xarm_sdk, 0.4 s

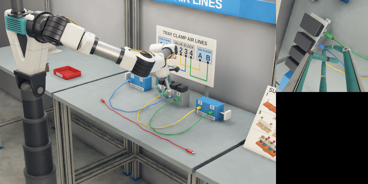R 680 -309 57, 34 -3 -94, -94 9 -34, 42, tips 0 53 154, 7 13 197, -6 13 197. Base. Camera -1097 -1633 980, 70 61 -38, 66 -75 0
arm.set_servo_cartesian([679.9, -308.5, 56.5, -160.0, -0.1, -95.4])
arm.set_gripper_position(202)
arm.move_thumb(0.0, 53.0, 154.1)
arm.move_index(7.1, 12.5, 196.9)
arm.move_middle(-6.3, 12.5, 197.0)
base.move(0.0, 0.0, 0.0)

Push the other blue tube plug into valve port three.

arm.set_servo_cartesian([667.7, -307.8, 52.3, -158.9, -0.1, -95.4])
arm.set_gripper_position(196)
arm.move_thumb(0.0, 53.1, 154.0)
arm.move_index(-11.8, -2.8, 187.7)
arm.move_middle(13.5, -3.9, 186.9)
base.move(0.2, -0.1, 0.0)
